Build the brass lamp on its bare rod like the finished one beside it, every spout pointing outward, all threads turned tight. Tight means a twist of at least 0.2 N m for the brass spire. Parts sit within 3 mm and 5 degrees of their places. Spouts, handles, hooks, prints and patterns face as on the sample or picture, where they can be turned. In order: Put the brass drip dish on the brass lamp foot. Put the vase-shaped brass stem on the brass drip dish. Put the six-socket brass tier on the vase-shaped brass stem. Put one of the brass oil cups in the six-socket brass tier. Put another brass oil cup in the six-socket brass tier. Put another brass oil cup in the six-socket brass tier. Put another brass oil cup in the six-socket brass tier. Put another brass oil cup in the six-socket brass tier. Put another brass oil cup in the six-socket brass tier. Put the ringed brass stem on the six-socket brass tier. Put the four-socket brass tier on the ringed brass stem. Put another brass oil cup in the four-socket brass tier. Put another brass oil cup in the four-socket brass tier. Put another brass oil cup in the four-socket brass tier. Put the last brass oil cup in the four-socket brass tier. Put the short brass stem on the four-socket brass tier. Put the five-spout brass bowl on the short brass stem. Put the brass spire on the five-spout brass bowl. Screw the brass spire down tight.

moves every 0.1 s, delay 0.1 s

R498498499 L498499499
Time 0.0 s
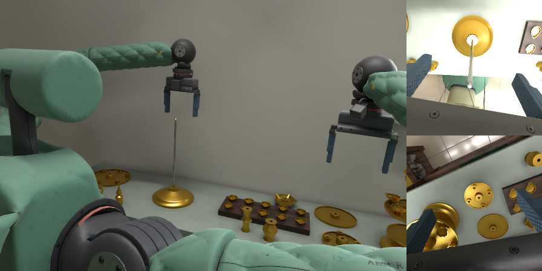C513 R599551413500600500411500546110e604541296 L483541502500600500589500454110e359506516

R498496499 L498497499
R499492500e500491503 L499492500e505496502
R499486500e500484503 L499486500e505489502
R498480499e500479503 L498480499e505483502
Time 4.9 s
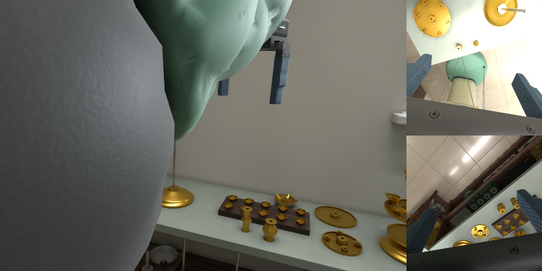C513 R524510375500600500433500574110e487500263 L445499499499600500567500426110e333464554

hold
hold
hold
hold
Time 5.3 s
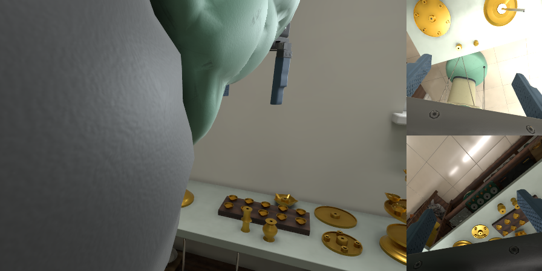C513 R523510375500600500433500574110e487500263 L444499499500600500567500426110e332464554

hold
hold
hold
R503504511500501500460e507494511 L489496508
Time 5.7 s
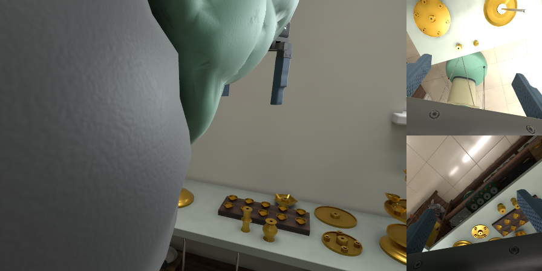C513 R524510375500600500433500574110e488500263 L445499499500600500567500426110e332464554

R508511522500502500460e513493519 L480493517
R512518530499505501460e516490525 L474491524
R514519532498508501460 L472490526
R515519531498509502473 L471490525
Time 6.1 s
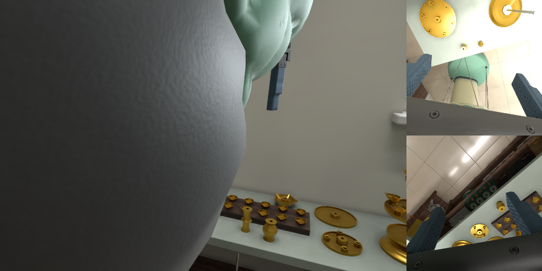C513 R528516385498600499437500577061e493496271 L437497506500600500567500426110e322467557

R517522537498516503500 L465489529e469509507
R520527543497524505500 L458489535e461511507
R521529546497529507500 L453491539e457516508
R522530546498532508500 L450494540e456519508
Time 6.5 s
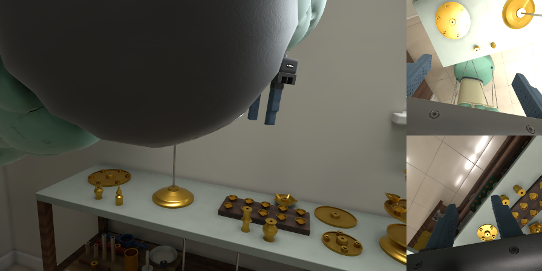C513 R537527401491600496460500592045e499485288 L422493520500600500567500426110e304472560

R524531544499534509500 L449496539e456520506
R525532540500534509500 L450499537e457521504
R527534537501534509500 L449503536e457525503
R528534534502534508500 L450508533e458526501
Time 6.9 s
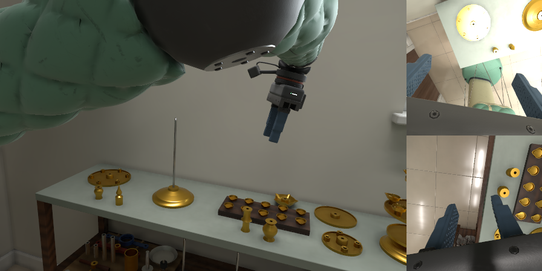C513 R548541419477597502508500600045e506482305 L402492538500600500567500426110e282481562

R531536531503534508500 L450513533e458529500
R533536527504533508500 L451517533e460529498
R536537526506534508500 L451521533
R538536527507534507500e513520527 L452523531
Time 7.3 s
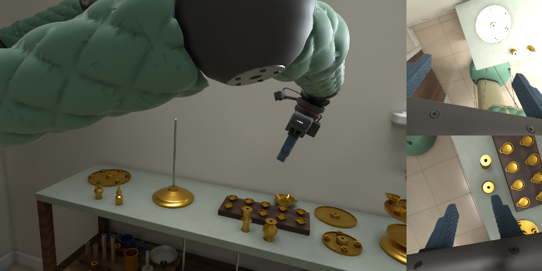C513 R562557432469593519554501584045e512488316 L381499553500600500567500426110e262494561

R541535529507534506500e513521529 L451525530
R542532530508534505500e512521528 L452526530
R543531532509535504500e514534523 L456525528
R544529533510535503500e515547518 L461522524
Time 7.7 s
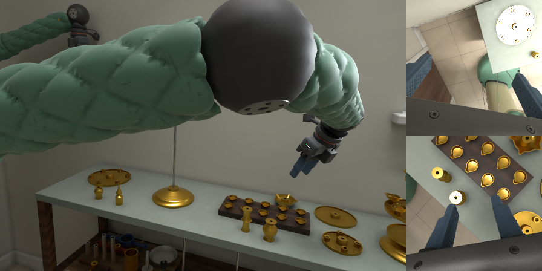C513 R580573445477588542588500548045e517497325 L361510566500600500567500426110e244508557

R545527532510534502500e513546519 L472515517
R546525532510534501500 L482509510
R548525534511534500500 L491503504
R549524534511534498500
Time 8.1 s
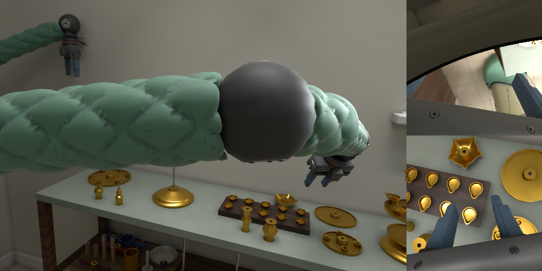C513 R600585459499580560600500500045e521510333 L351517573500600500567500426110e237514554

R549527535509531498500 L499499499
R548528534507525497500e504521563
R540532529505518497500e502529561
R531534522504512497500e500536552
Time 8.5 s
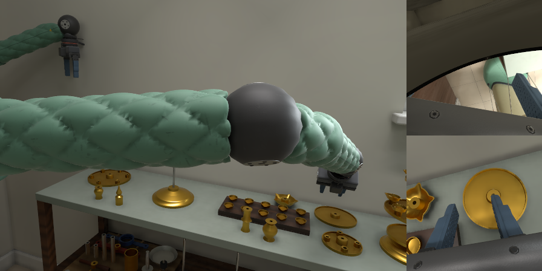C513 R620598474526573563592500461045e523518354 L350517574500600500567500426110e237514554

R518531511502507498500
R507520502
R501509498
hold
